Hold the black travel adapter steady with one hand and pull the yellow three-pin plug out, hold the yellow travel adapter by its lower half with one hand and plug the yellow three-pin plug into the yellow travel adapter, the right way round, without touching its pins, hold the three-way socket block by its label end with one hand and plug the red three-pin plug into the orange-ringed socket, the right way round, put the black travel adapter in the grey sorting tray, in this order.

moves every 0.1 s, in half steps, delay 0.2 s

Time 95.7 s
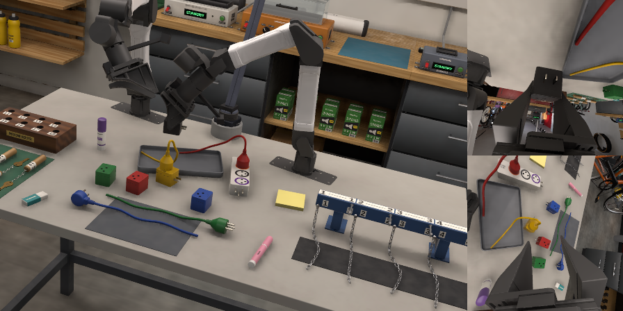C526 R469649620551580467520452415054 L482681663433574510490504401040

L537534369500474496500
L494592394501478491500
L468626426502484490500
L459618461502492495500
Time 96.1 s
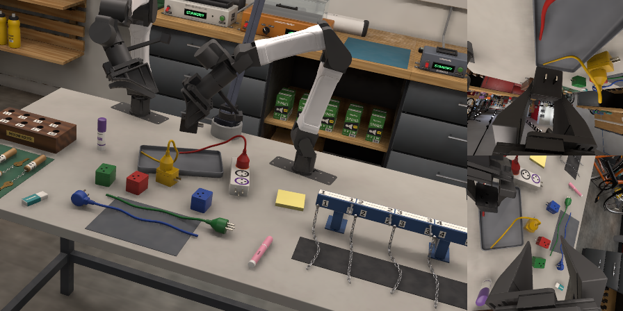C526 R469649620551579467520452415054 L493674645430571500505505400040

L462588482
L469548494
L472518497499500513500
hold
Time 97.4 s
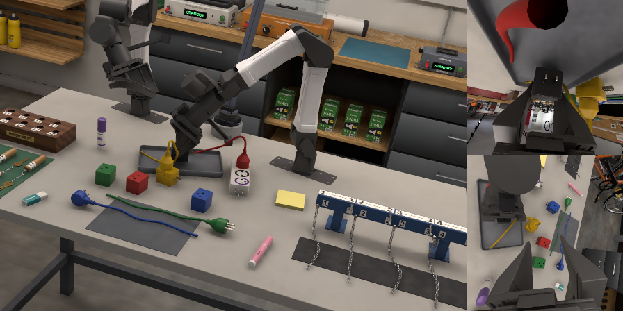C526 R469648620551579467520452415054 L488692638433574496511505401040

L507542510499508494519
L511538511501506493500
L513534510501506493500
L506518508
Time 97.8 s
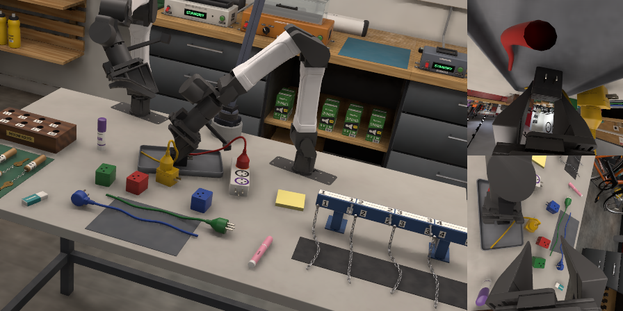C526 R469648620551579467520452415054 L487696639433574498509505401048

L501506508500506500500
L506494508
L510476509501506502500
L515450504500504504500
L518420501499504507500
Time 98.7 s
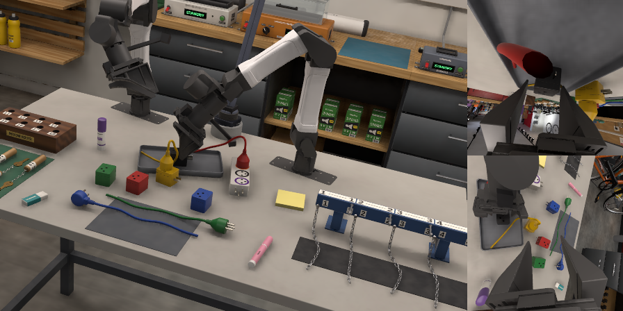C526 R469648620551579467520452415054 L491690639433574498509505401059

L585324481498492505500
L610340483499492503500
L622396491499492494500
L619460499501494487500
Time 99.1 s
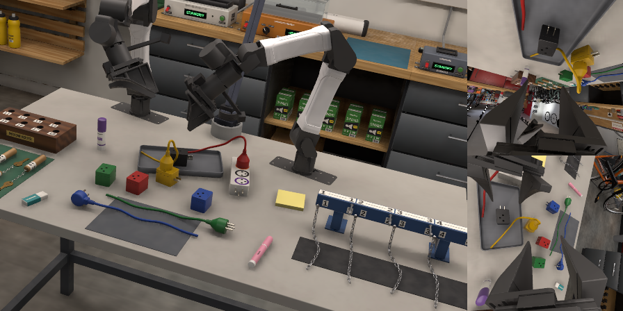C526 R469648620551579467520452415054 L495664636426567495512505401059

L594506505503498481500
hold
hold
hold
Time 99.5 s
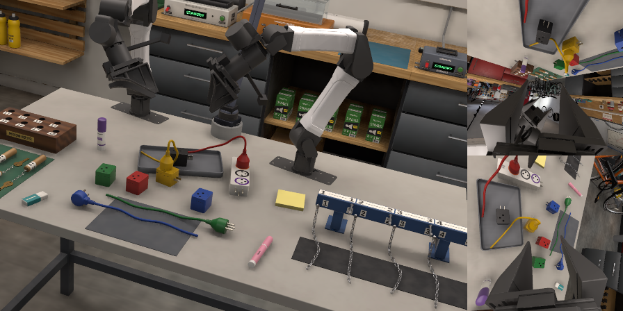C526 R469648620551579467520452415054 L508652635425565491516505401059

hold
hold
hold
hold
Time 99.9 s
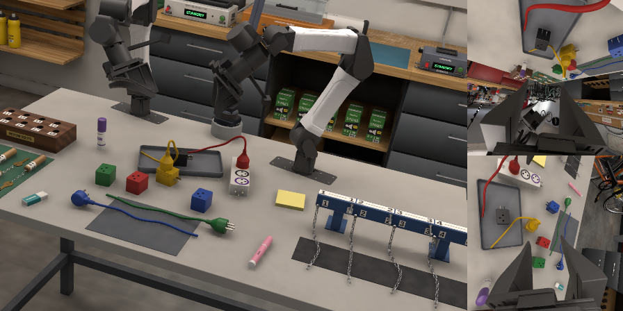C526 R469648620551579467520452415054 L510654635427568491516505401059

hold
hold
hold
hold
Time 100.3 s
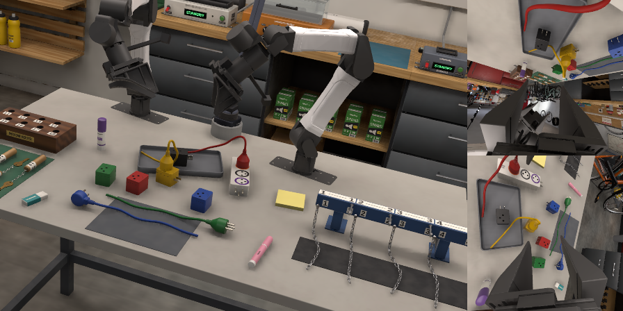C526 R469648620551579467520452415054 L510654635427568491516505401059

hold
hold
hold
hold
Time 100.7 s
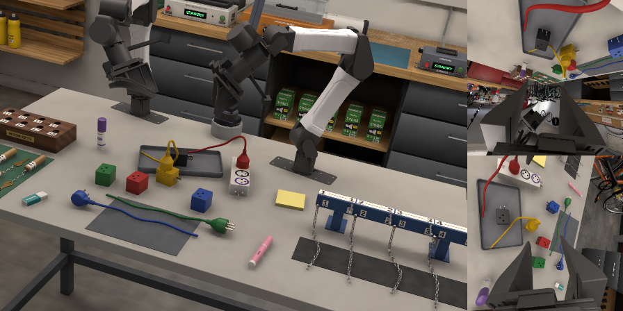C526 R469648620551579467520452415054 L510654635427568491516505401059

done
